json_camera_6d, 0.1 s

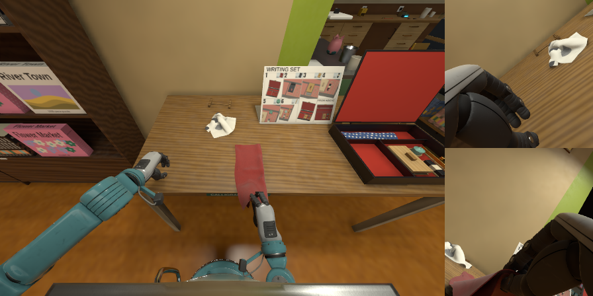R 109 171 509, -9 -30 95, 0 -95 -30, 0, tips 15 35 125, 22 50 126, 4 50 126. L -204 76 527, 9 36 93, -1 93 -36, 18, tips 15 -30 124, 21 -64 125, 4 -63 125. Base. Head 0 49. Camera 1363, 0 -66 -75
{"right": {"position": [0.109, 0.171, 0.509], "rotation": [-0.996, 0.027, -0.090, 0.002, -0.953, -0.304], "gripper": 0.000, "thumb": [0.015, 0.035, 0.125], "index": [0.022, 0.050, 0.126], "middle": [0.004, 0.050, 0.126]}, "left": {"position": [-0.204, 0.076, 0.527], "rotation": [0.996, -0.026, -0.088, -0.007, 0.934, -0.357], "gripper": 0.018, "thumb": [0.015, -0.030, 0.124], "index": [0.021, -0.064, 0.125], "middle": [0.004, -0.063, 0.125]}, "base": [0.000, 0.000, 0.000], "head": [0.001, 0.849]}

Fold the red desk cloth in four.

{"right": {"position": [0.109, 0.167, 0.495], "rotation": [-0.997, 0.025, -0.078, -0.001, -0.955, -0.295], "gripper": 0.000, "thumb": [0.016, 0.051, 0.120], "index": [0.020, 0.040, 0.122], "middle": [0.005, 0.046, 0.124]}, "left": {"position": [-0.204, 0.076, 0.527], "rotation": [0.996, -0.027, -0.089, -0.006, 0.934, -0.357], "gripper": 0.018, "thumb": [0.015, -0.030, 0.124], "index": [0.021, -0.064, 0.125], "middle": [0.004, -0.063, 0.125]}, "base": [0.000, 0.000, 0.000], "head": [0.001, 0.849]}
